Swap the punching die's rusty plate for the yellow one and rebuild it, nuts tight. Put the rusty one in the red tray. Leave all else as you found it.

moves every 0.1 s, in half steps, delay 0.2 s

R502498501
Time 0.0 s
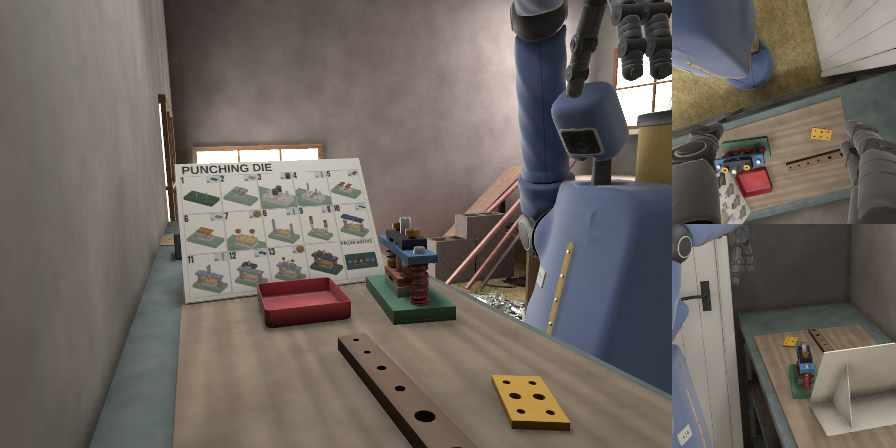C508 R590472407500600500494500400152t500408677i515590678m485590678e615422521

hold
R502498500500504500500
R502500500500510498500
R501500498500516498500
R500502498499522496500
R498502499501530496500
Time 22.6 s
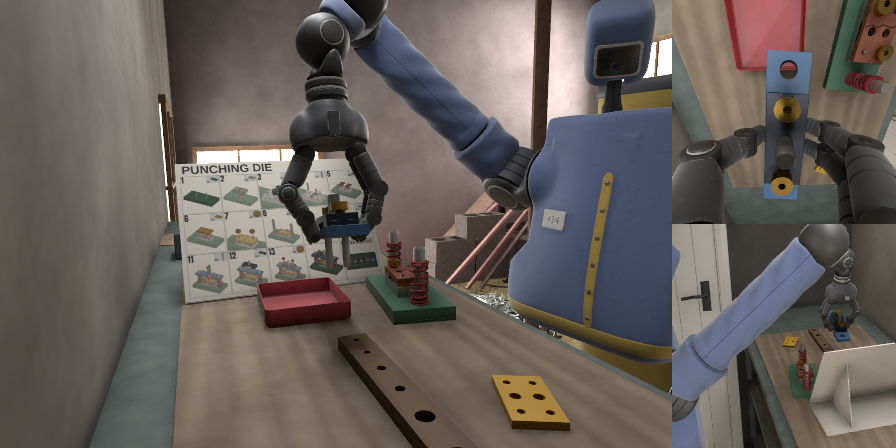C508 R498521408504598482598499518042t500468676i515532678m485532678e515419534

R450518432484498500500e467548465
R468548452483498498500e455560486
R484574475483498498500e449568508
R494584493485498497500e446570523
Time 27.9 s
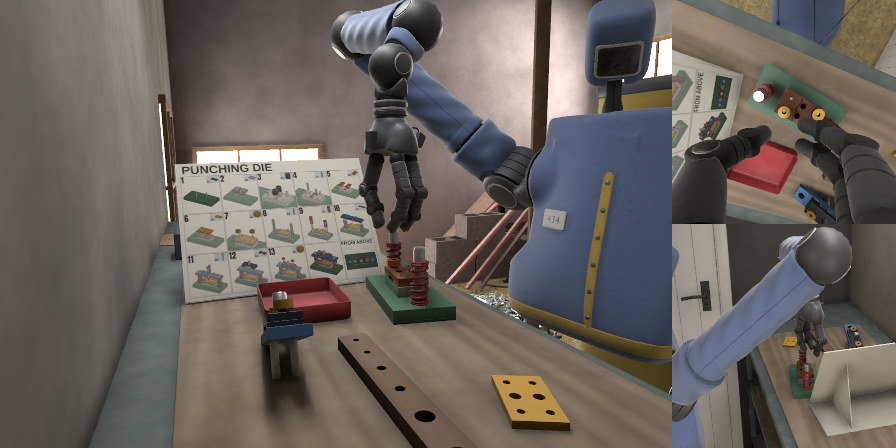C508 R524526458498600498555500416032t500472676i515527678m485526678e514420566

R504524499e489512498
R504510499
hold
R502498500
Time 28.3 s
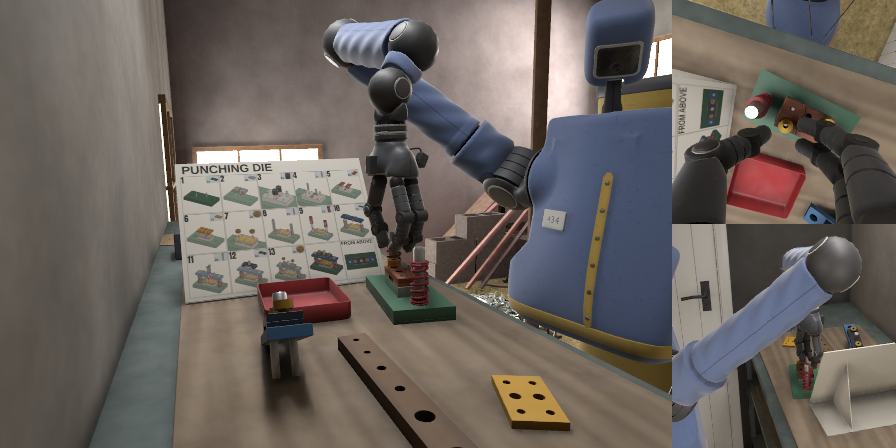C508 R525536459500600501550500413032t500472676i515527678m485526678e510424564

hold
hold
hold
R502510500t500501500i500498500m500498500
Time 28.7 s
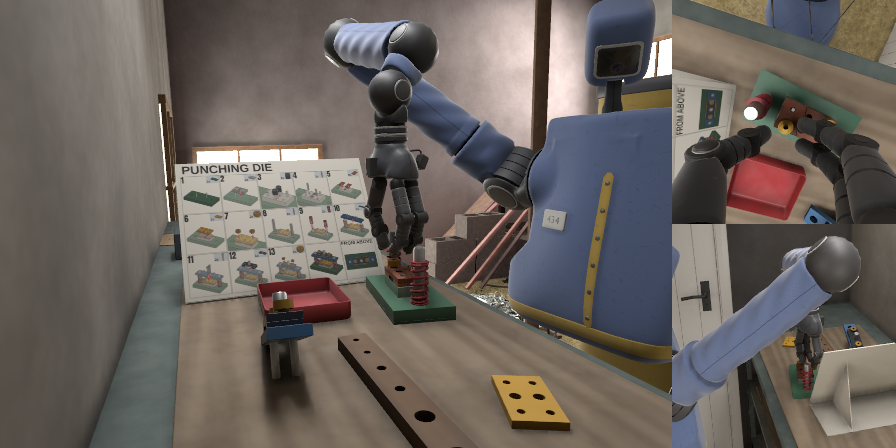C508 R525536459500600501550500413032t500472676i515527678m485526678e510424564

R502524500t500507498i500494498m500494498
R502528500t500503499i500497499m500498499
R502524500t500508498i500493498m500494498
R502518500t500498501i500502501m500502501
R504512499
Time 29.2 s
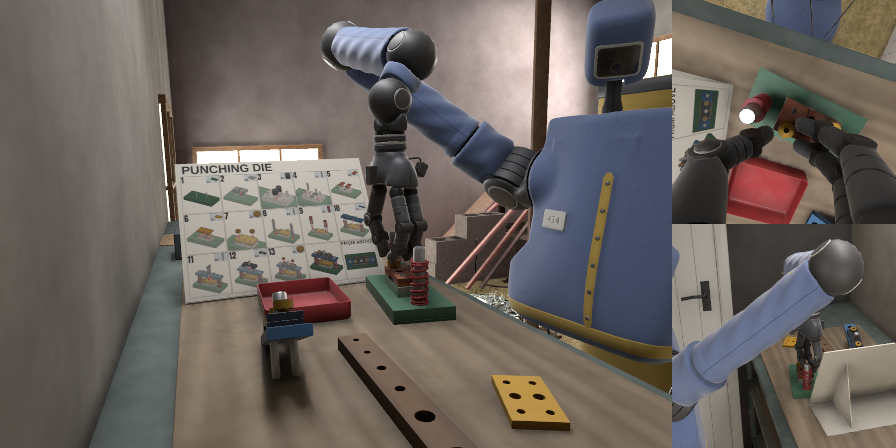C508 R525540459500600501550500413024t500476675i515523677m485523677e508427563

R504504499498500500500
hold
Ri500503501m500503501
hold
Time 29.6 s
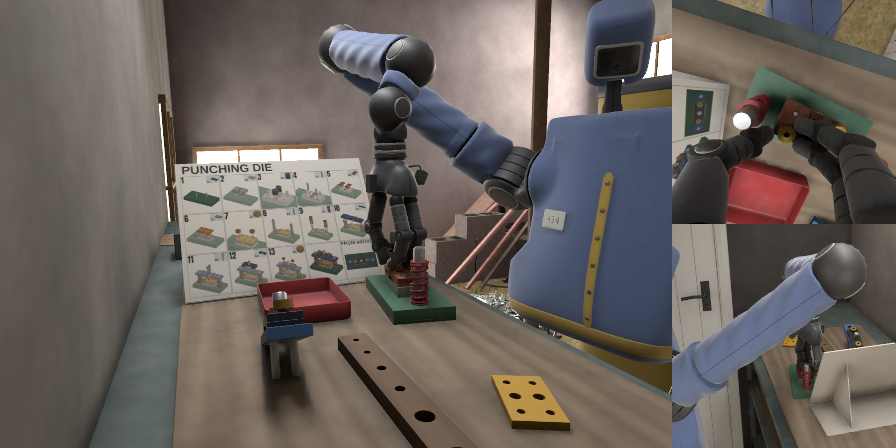C508 R525543459500600500550500413025t500475676i515522677m485522677e507428563

Ri500503501m500504501
Ri500504502m500504502
hold
Ri500505502m500504502
Rt500502501i500500501m500500501
R504498499t500505499i500496499m500497499
R504496499t500512496i500490497m500490497
Rt500521491i500483494m500483494
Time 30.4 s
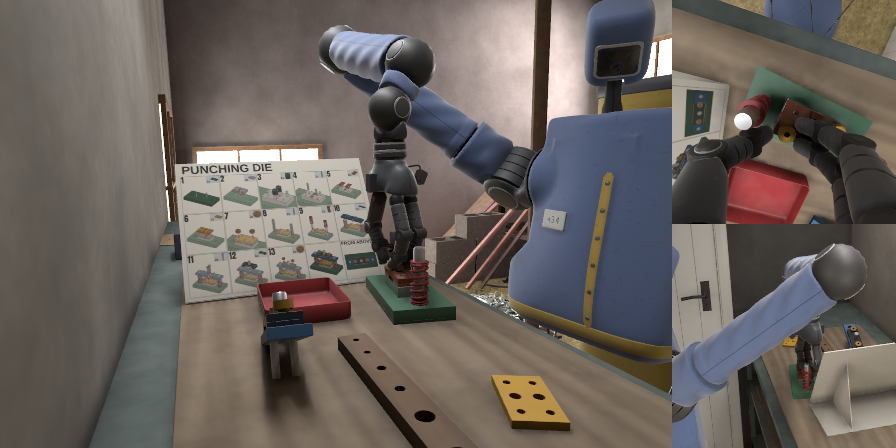C508 R525543459500600500550500413026t500475676i515524678m485524678e507428564

Rt500526488i500479492m500478492
Ri500481492
R503496497500498500500t500523489i500480492m500482493
R503496497500486500500t500521490i500482493m500484494e504494499
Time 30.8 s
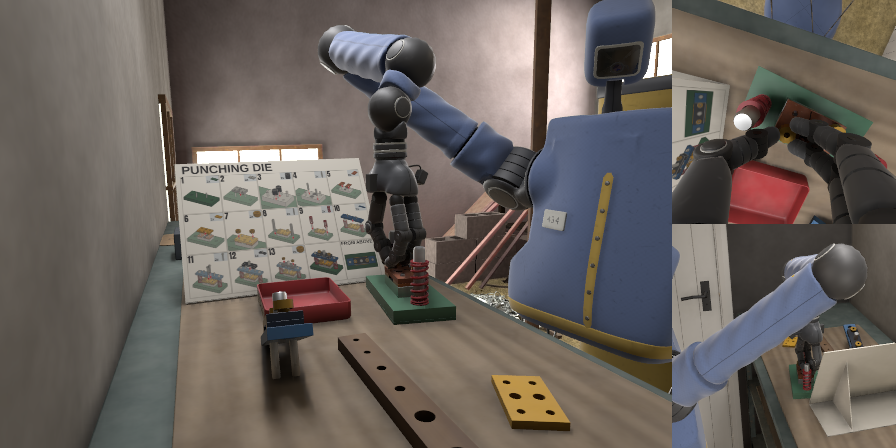C508 R525543459500600500550500413009t500484674i515516676m485515676e507428564

R501496498500472502500t500516493i500486495m500488496
R501496498500454502500i500487495m500489496
R501496498500436500500i500486495m500488496
R501498498500420500500t500518492i500485494m500487495e507494502
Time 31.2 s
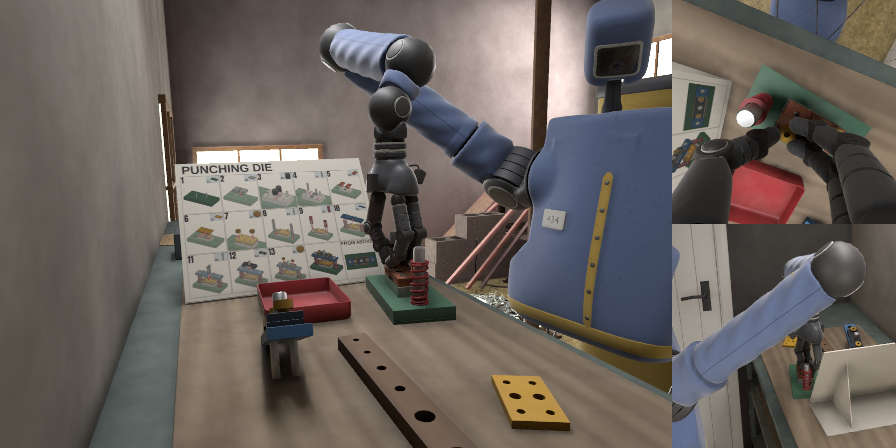C508 R525543459500600500559500419009t500484674i515516676m485515676e508427563

R501498498500410500500t500522489i500481492m500483493
R503496495500404500500t500523488i500480491m500482492e510488500
R503498495500402500500t500524488i500479491m500481492
R503498497499408502500
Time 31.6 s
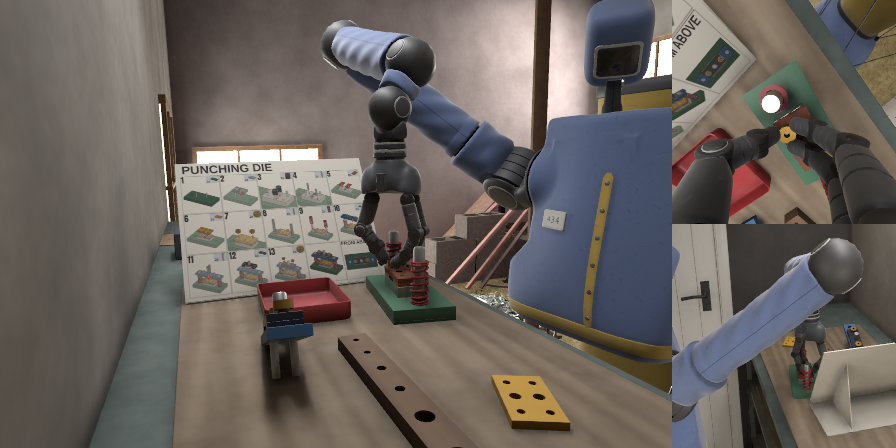C508 R524543458500600500592500461009t500484674i515516677m485515676e509425563

R503498497499418502500t500519491i500483493m500485494e506492501
R503498497500440500500t500507497i500494498m500494498
R501496498500460500500t500499500i500501500m500501500
R502494500500480500500t500498500i500502500m500502500
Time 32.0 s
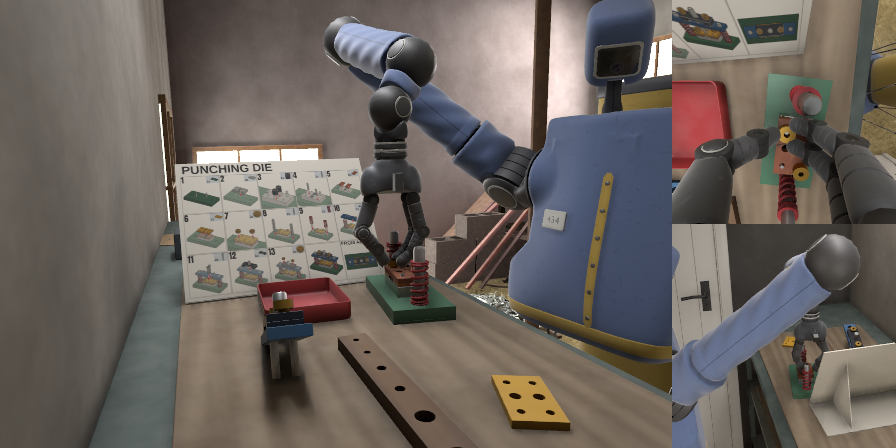C508 R525543458500600500596500526008t500484674i515516677m485515676e511423562

R502492500500498500500t500497500i500503500m500503500
R502492500500532500500e499502504
R502494501500568502500e495506505
R502496501500590502500t500501500
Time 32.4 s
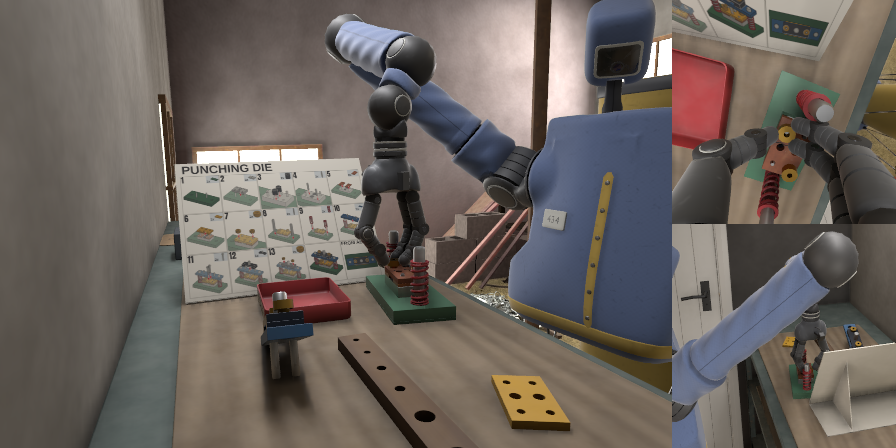C508 R525542458500600500590500543014t500481674i515519677m485517677e512422562

R502498501500598500500t500501500e487516505
R502500501500600498500
R505498503500600500500e489516505
R504498501502600500500t500500502i500497501m500498501
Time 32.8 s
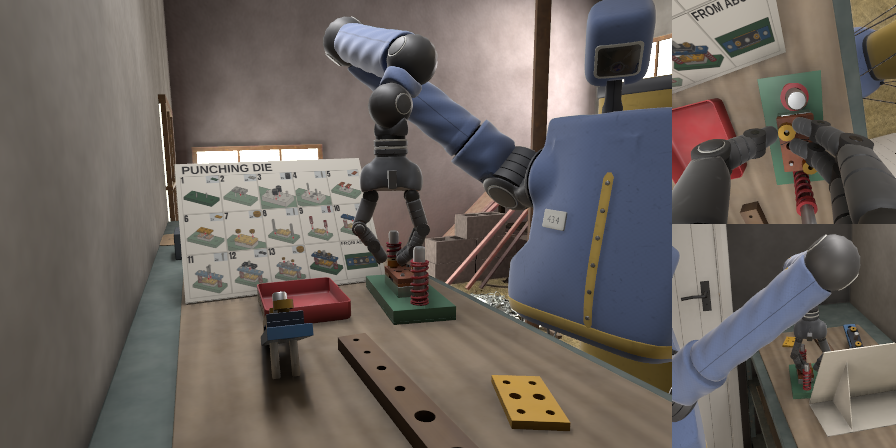C508 R524542458500600500599500486016t500481674i515520677m485519677e510424563

R504498501502600500500e488514503
R504502501500578500500m500497501
R504504499500538500500t500502499i500498499m500498499
R502504500500496500500t500513494i500489496m500490496
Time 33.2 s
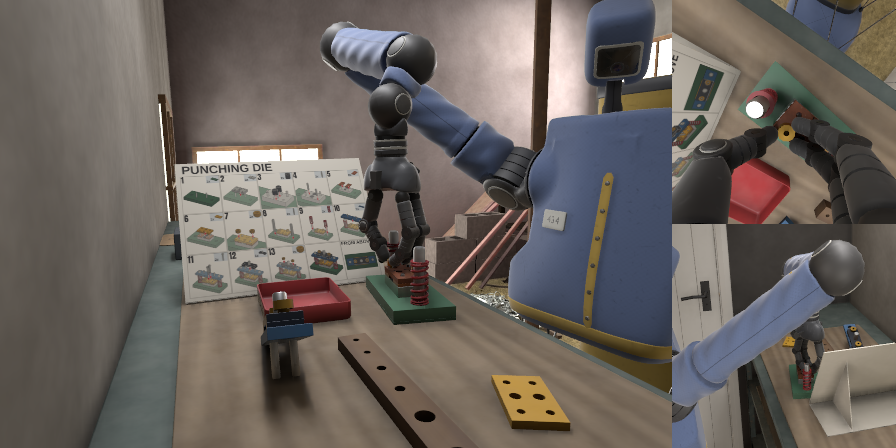C508 R525542459500600500564500423015t500481676i515519678m485518678e508427563

R501502498500462500500t500524488i500482492m500482492e502498501
R501500498500434500500t500526487i500479491m500480491
R501498498500412500500i500479491e506492501
R501498496500402500500t500525488m500481492
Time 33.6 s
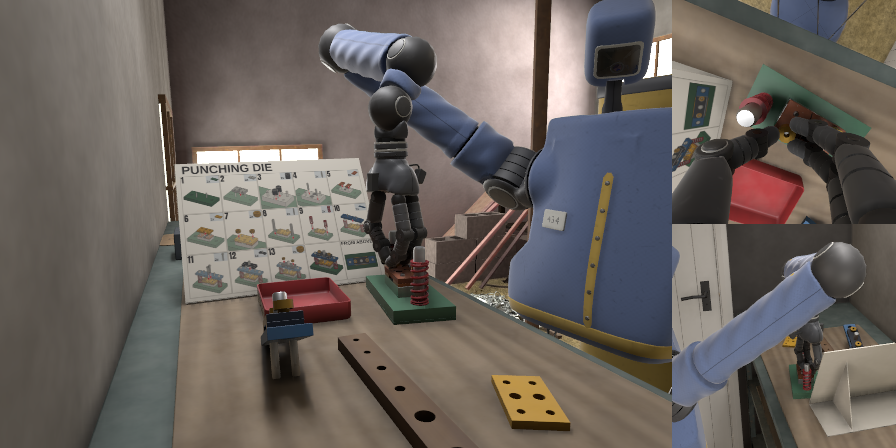C508 R525543459500600500560500420010t500483675i515516677m485515677e508427563

R501498496500400502500e508488500
R503498495499400502500
R503498495498402500500e509490502
R503500497500410500500t500518492i500485494m500486494
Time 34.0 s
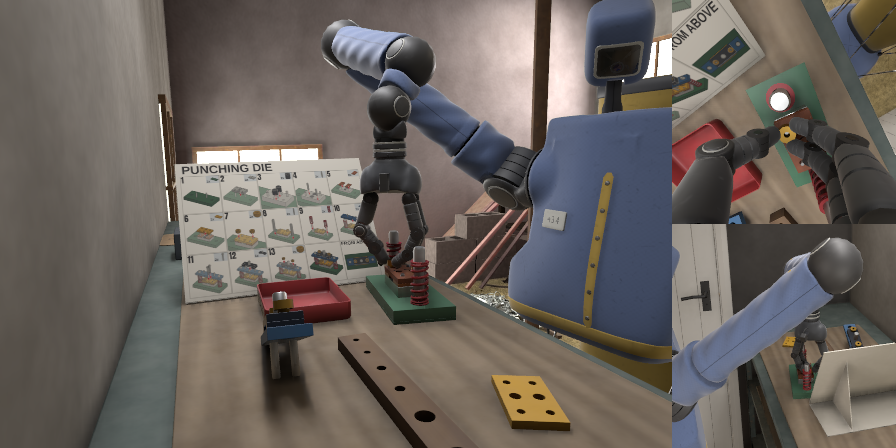C508 R524543458500600500597500475008t500484674i515516677m485514677e510425562

R503500497500434500500t500505498i500495499m500496499
R503498497500460500500t500499500i500501500m500501500
R502496500500482500500t500498500i500502500m500502500
R502492500500504502500t500497500i500503500m500503500e503496503
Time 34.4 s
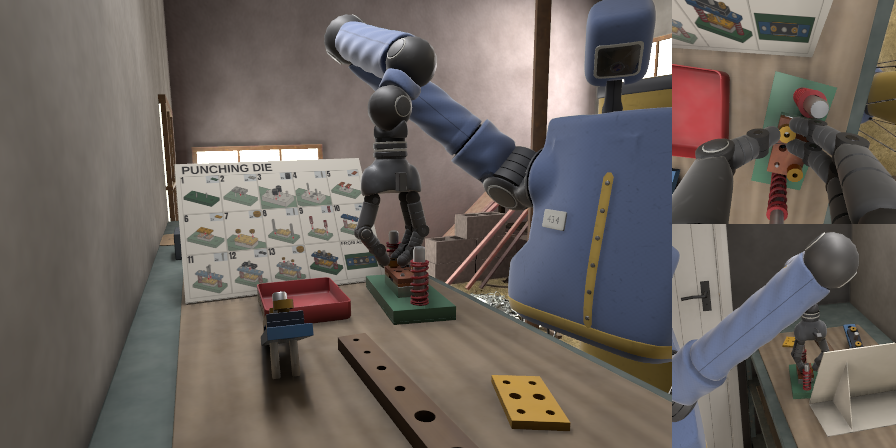C508 R525543458500600500593500537009t500484675i515516677m485515677e511423562

R502492500500540502500t500497500i500503500m500503500e498502507
R502494501500574500500e492510508
R502498501500592500500t500499500
R502498501500598500500t500498500i500502500m500503500e487516505
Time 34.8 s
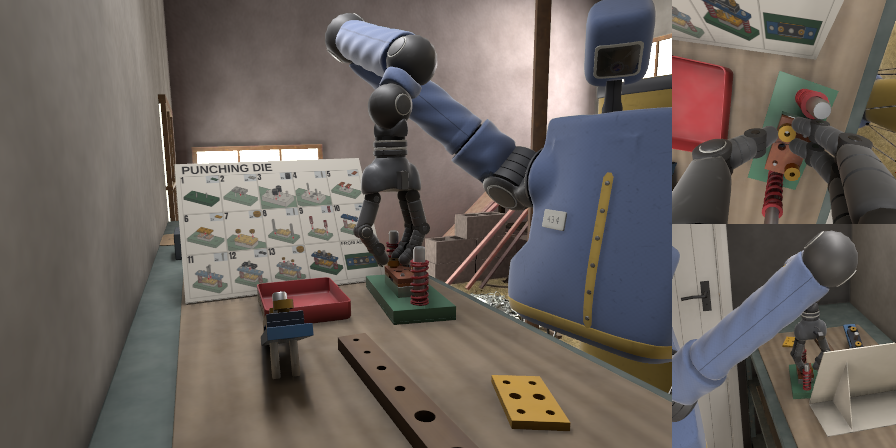C508 R525542458500600500594500533016t500480675i515520678m485518677e512422562

R503500503500600500500t500498501m500503500
R505498503500602500500i500500501m500500501e489514507
R504498501500600500500t500502502i500496501m500497501
R504498501502598500500t500503501e488514503
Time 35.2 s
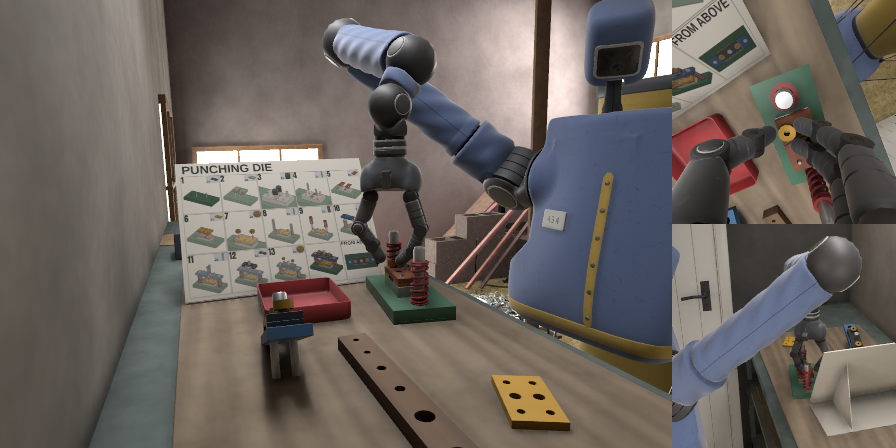C508 R524542458500600500593500465020t500478675i515522678m485521677e509425563

R504502501502570500500t500504500i500494500m500495500
R504504499500530500500t500501499i500498499m500499499
R501502498500488500500t500508496i500493497m500493497
R501500498500454500500t500517493i500487495m500488495e501498504
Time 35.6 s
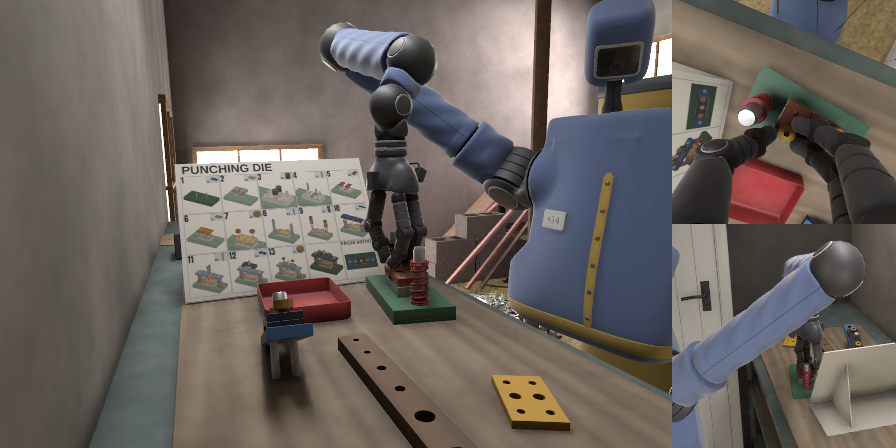C508 R525542459500600501553501415016t500480677i515519679m485518678e508427563

R501500498500428500500t500525488i500480491m500481492
R501498498500410500500t500526487i500478491m500481492e507490502
R501498496500402500500t500527487m500481492
R501498496499400502500t500526487i500479491e510488500
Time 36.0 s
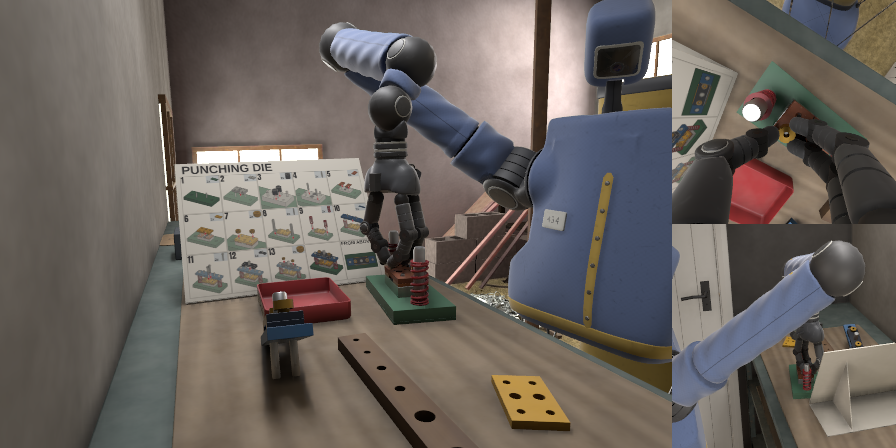C508 R525543459500600500573500432010t500483675i515516677m485514677e508427563

R503498495499400502500t500525488
R503498497500402502500t500524488m500482492e510488498
R503498497500420500500
R503498497500456500500
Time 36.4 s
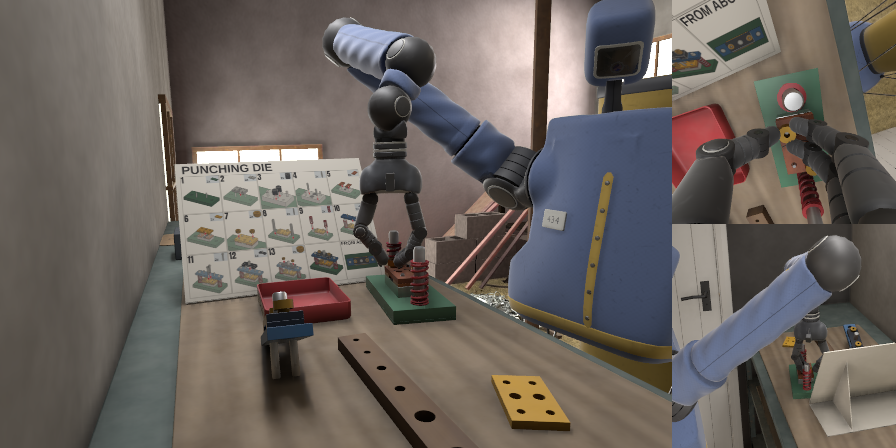C508 R524543458500600500600500497009t500484675i515516677m485514677e510424562

R502498500t500523489i500480492m500483493
hold
hold
R502498500500488500500t500514494i500488495m500490496
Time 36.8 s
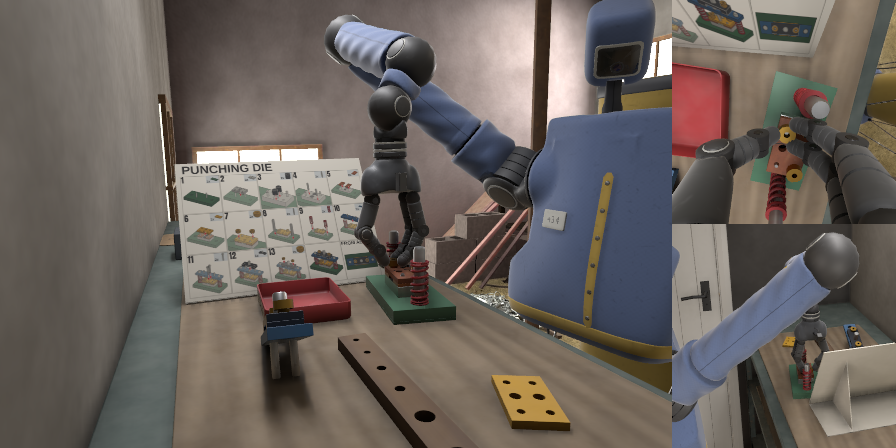C508 R525543458500600500594500534009t500484675i515516677m485514677e511423562

R502498500500478500500t500502499i500498499m500498499
R502494500500482502500t500499500i500501500m500501500
R502492500500500502500t500498500i500502500m500502500
R502492500500536500500t500497500i500503500m500503500e499502506
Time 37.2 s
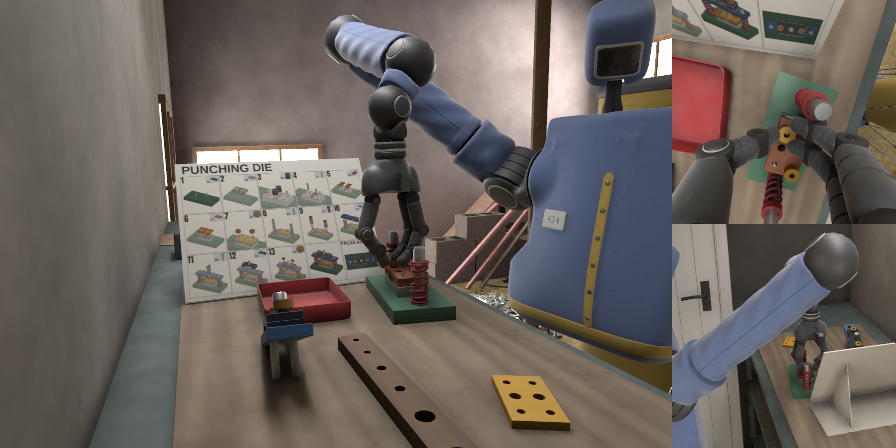C508 R525543458500600500591499541010t500483675i515517677m485515677e511423562

R502494501500570500500t500497500i500503500m500503500e494508510
R502496501500590500500
R502498501500598500500e487516505
R502498501500600500500t500498500i500502500m500503500
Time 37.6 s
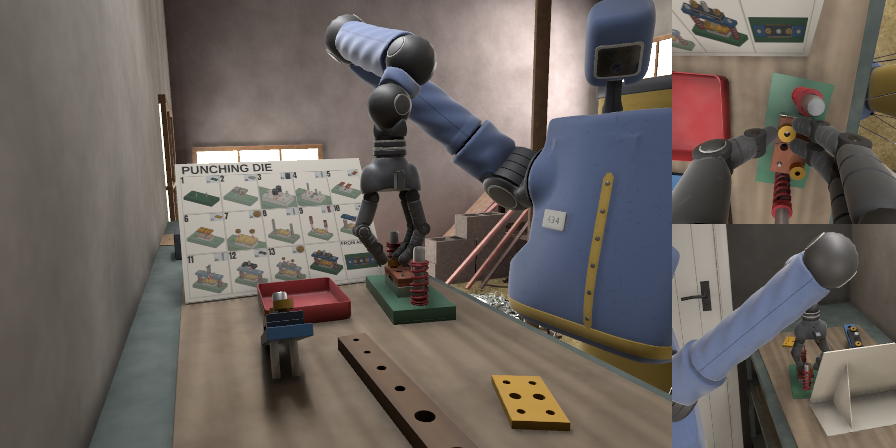C508 R524542458500600500598500520017t500480675i515520678m485519677e511423562

R504498501500602500500t500498501i500500501m500501501e489514505
R504500501500600500500t500503501i500496500m500497501
R504500501502598500500t500503501e488514503
R504502501502574500500t500504500i500494500m500495500
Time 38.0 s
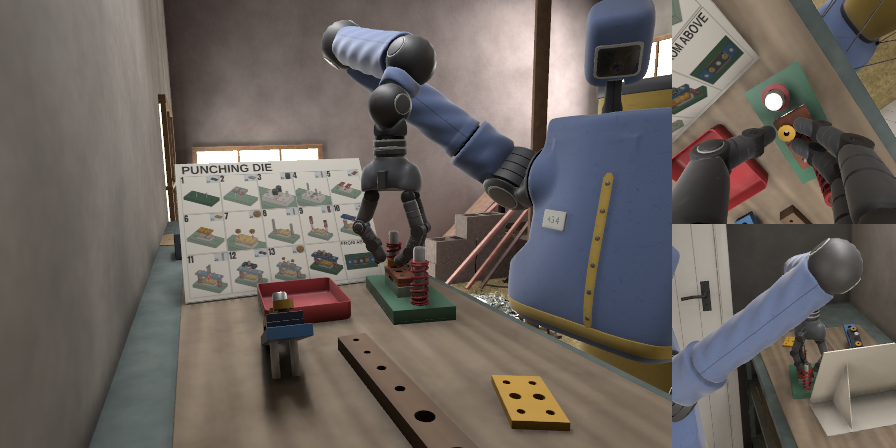C508 R525542458500600500586500449021t500478676i515522678m485521677e509426563

R504502499500534500500t500501500i500499500m500499500
R502502500500492500500t500511496i500492497m500491497
R502500500500458500500t500522490i500484493m500484493
R501500498500430500500t500526487i500479491m500480491e504492501
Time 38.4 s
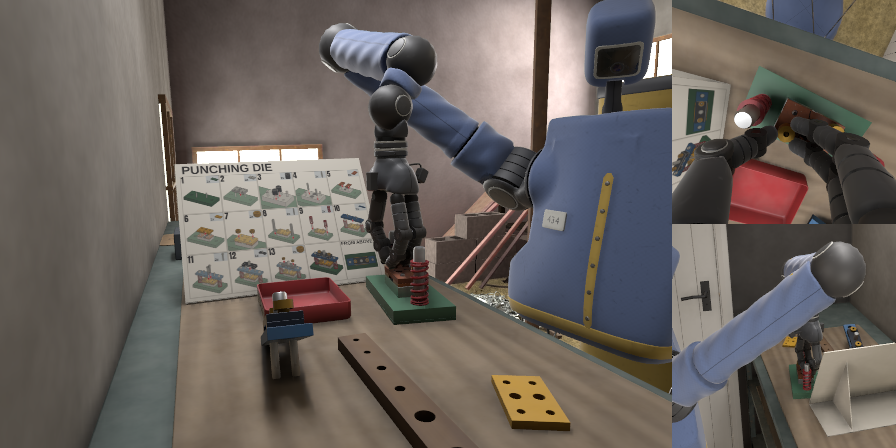C508 R525542459500600500550500414015t500480677i515518678m485517678e508428563

R501498496500412500500t500523489i500481492m500483492
R501498496500402502500i500481492m500483493e508488500
R501498496499400502500
R503498495498400500500e509490502
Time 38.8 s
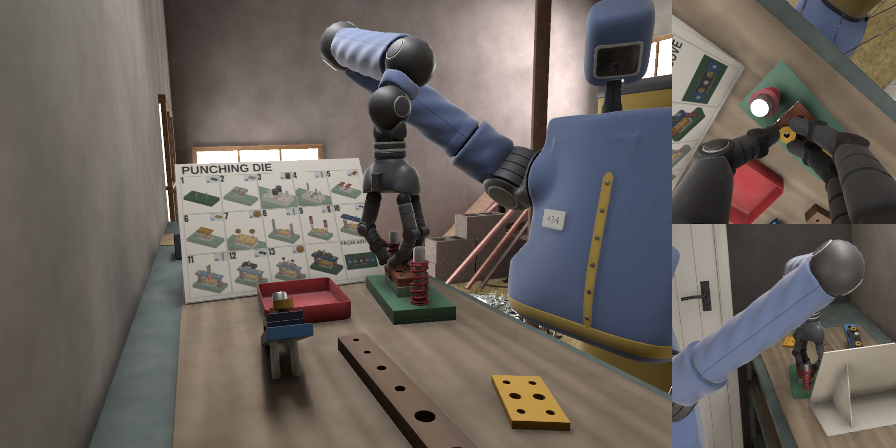C508 R525543459500600500583500444009t500483675i515516677m485514677e508426563

R503498497500402500500
R503498497500412502500t500515494i500487496m500489496
R503498497500438502500t500504499i500497499m500497499e506494501
R502496500500464500500t500499500i500501500m500501500
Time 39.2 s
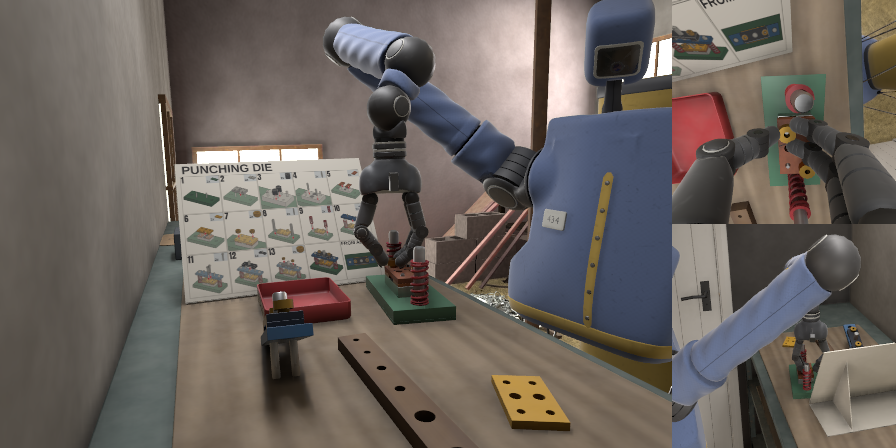C508 R524543458500600500599500513009t500483675i515516677m485514677e511423562

R502494500500484500500t500498500i500502500m500502500
R502494500498506500500t500497500i500503500m500503500
R502494501500544500500t500496499i500503499m500504499
R502494501500576500500i500503499e491508504
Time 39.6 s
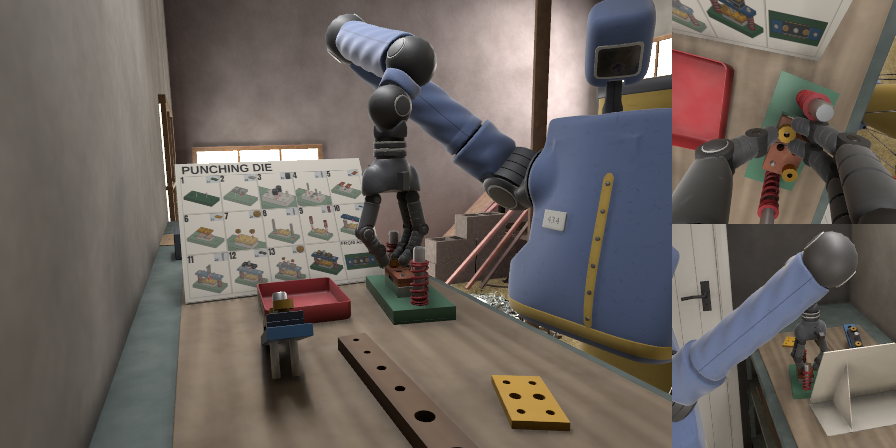C508 R525542458500600500590500544014t500481676i515519678m485516678e512422562

R502496501500594500500t500499500i500502500
R502498501500598500500t500499501m500503501e488514503
R502500501502600500500t500498501i500501501m500503501
R504498501502600500500t500500501i500499501m500500501e490514502
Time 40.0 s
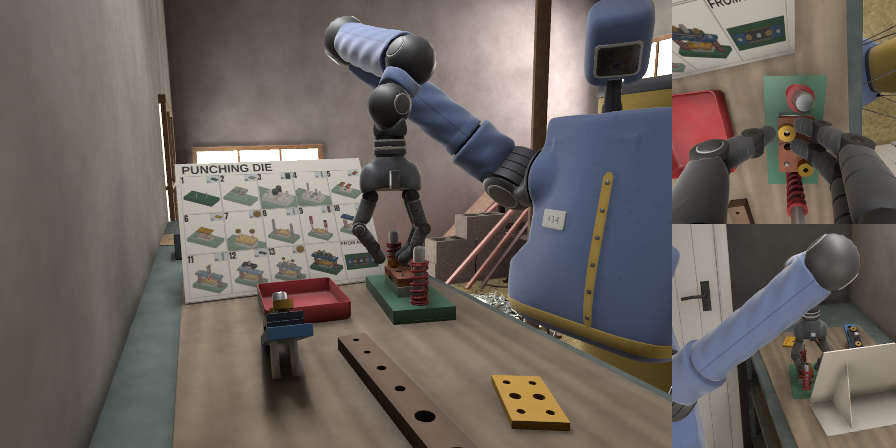C508 R524541458500600500600500498021t500478675i515522677m485520677e510424563

R504498501500600500500t500504501i500496501m500497501
R505498503500598500500e491514504
R504502501500568500500t500505500i500495500m500495500
R504502499500526500500t500502499i500498499m500499499
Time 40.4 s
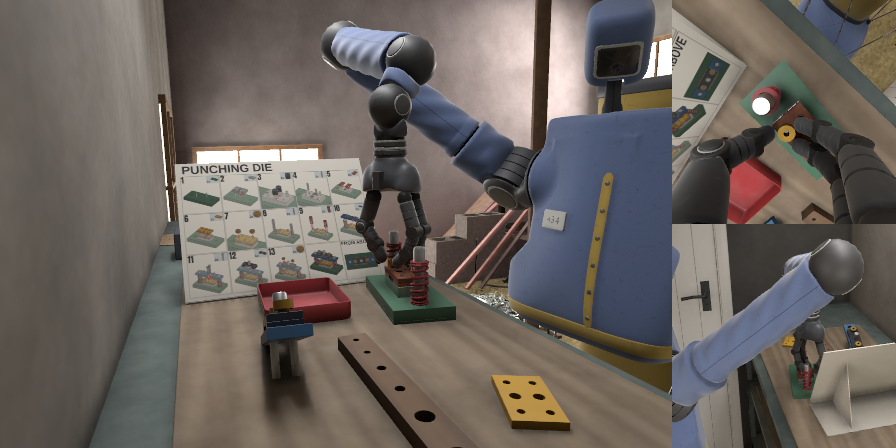C508 R525542459500600500574500432021t500478677i515522678m485521678e508426563

R501502498500484500500t500510496i500492497m500493497
R501500498500452500500t500518492i500487495m500488495
R501500498500426500500t500524488i500481492m500483493e506494499
R501498496500408500500t500526486i500479491m500481492
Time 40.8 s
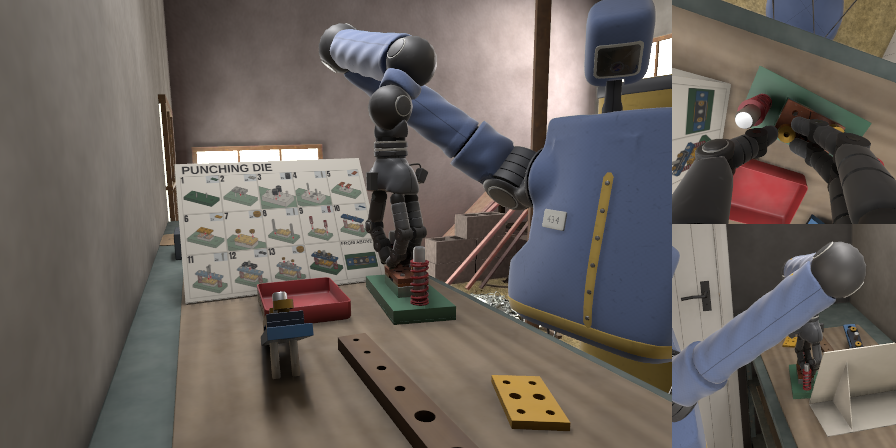C508 R525542459500600500555500416014t500481676i515518678m485518677e507427563

R503498495500400502500t500525487m500484493e508490498
R503498495500400502500t500525487i500479491m500483493
R503498495500400502500t500526487i500478491e510486498
R503498497498402500500
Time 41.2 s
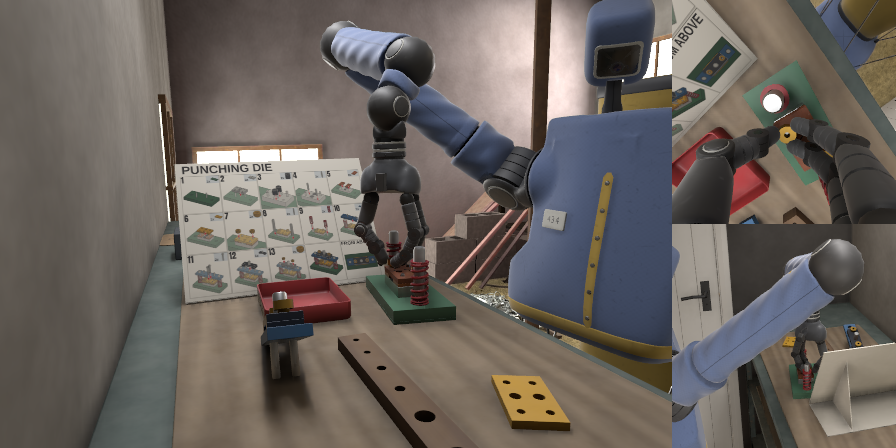C508 R524543458500600500593500463010t500484675i515517677m485515676e509426563

R503498497498418500500t500515494i500487496m500490497e507492504
R504498499500444500500t500501500i500499500m500499500
R504496499500468502500t500499500i500501500m500501500
R502494500t500498500i500503500m500502500
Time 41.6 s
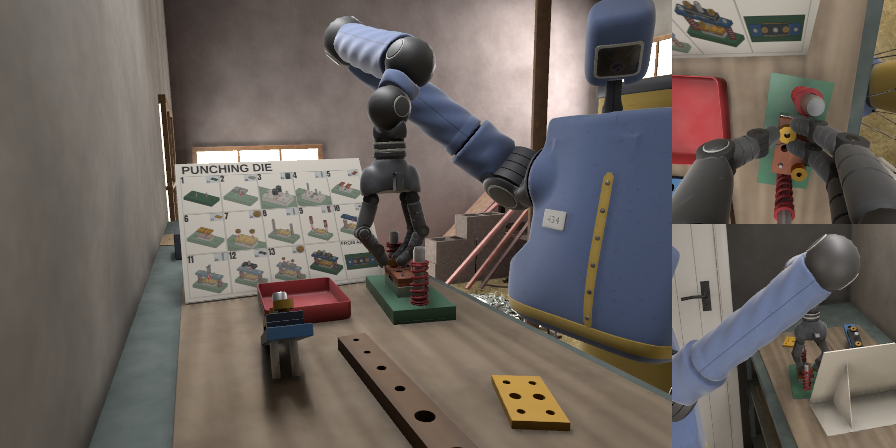C508 R524543458500600500595500530010t500484675i515517677m485515677e511423562

R502492500500514500500t500497499i500503499m500504499
R502494501500550500500i500503499
R502496501500580500500e491510506
R502498501500596500500t500498500i500501500m500502500
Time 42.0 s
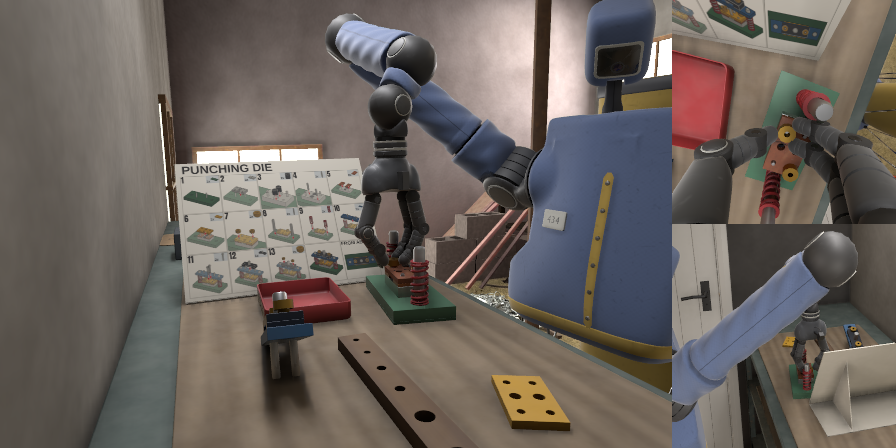C508 R525542458500600500592500540016t500480676i515520678m485518677e512422562

R502498501500600500500t500498501i500501501m500503501e489514505
R502498501500600500500t500497501i500501501m500503502
R504498501502600500500t500501501i500498501m500500502e488516503
R504500501502598500500t500503500i500496500m500498501
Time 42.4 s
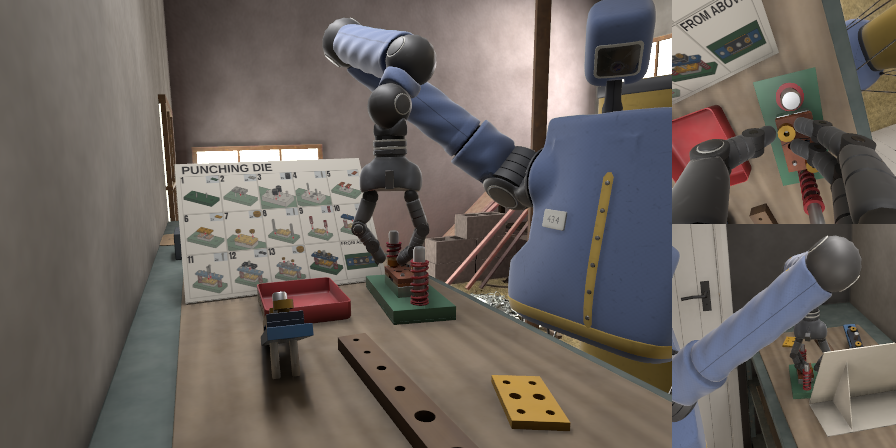C508 R524542458500600500597500476021t500478675i515522677m485520676e510425563

R504500501500592500500t500504500i500495500m500496500e488514503
R504500501500558500500t500504500i500495500m500495500
R504502499500518500500t500504500i500501500m500495500
R501502498500476500500t500503499i500497499m500498499
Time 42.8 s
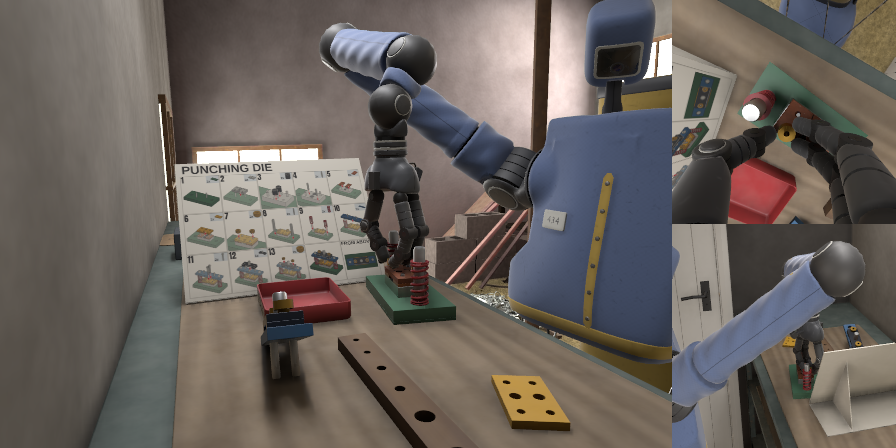C508 R525542459500600500558500419018t500479676i515520678m485520678e508427563

R501500498500446500500t500511496i500491497m500492497
R501500498500422500500t500519491i500483494m500486494e507494502
R501498498500406500500t500527486i500477490m500480491
R501498498500400502500t500525487m500482492e510488500
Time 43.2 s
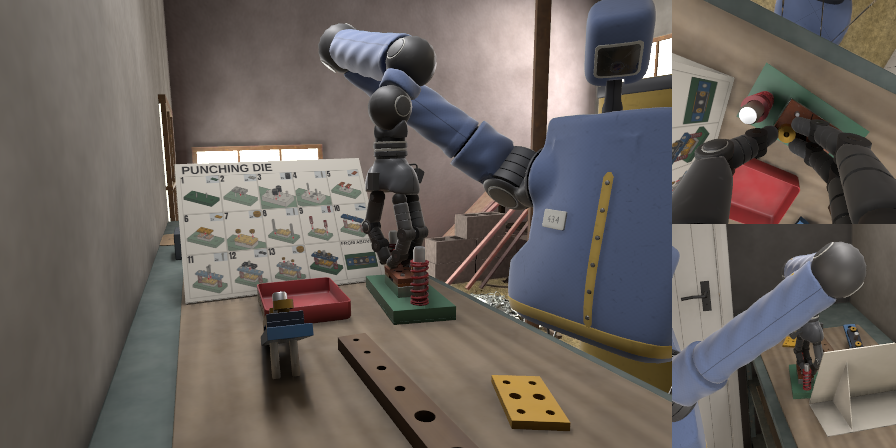C508 R525542459500600500566500424013t500482676i515518678m485517677e507428563

R501498498500400502500t500525487m500482492
R503496497500402502500t500524488e510486498
R503496497500404500500i500479491
R504498499500428500500
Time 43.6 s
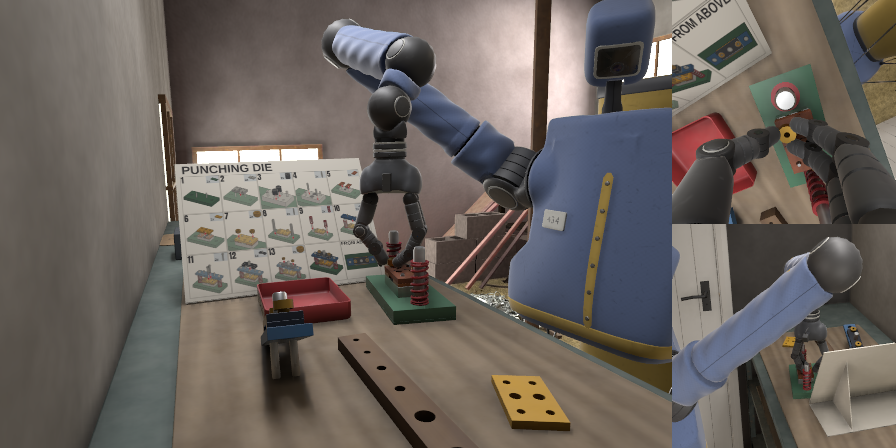C508 R524543458500600500599500484009t500484675i515516677m485515677e510425562

R502498500498466500500e503498503
hold
hold
R502498500500500502500t500523489i500480492m500483493
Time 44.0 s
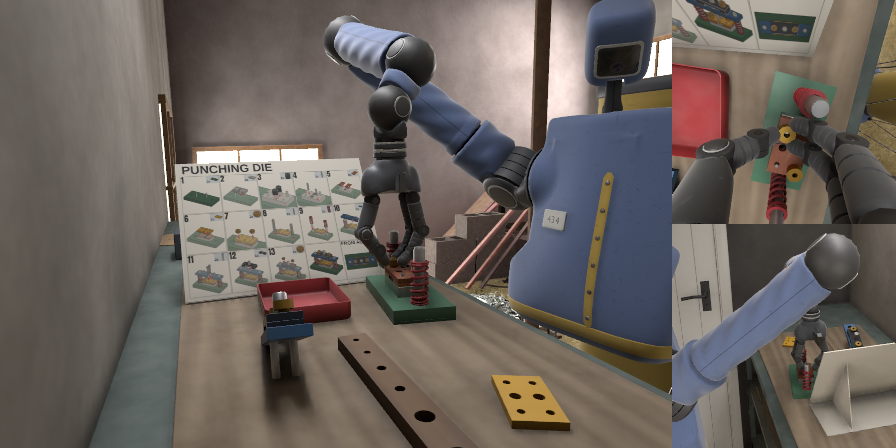C508 R525543458500600500594500534009t500484675i515516677m485515677e511423562

R502496500500490502500t500511495i500490496m500492497
R502496500500480500500t500499500i500499500m500500501
R502494500500484500500t500498500i500501500m500501500
R502492500500500500500t500498500i500503500m500503500
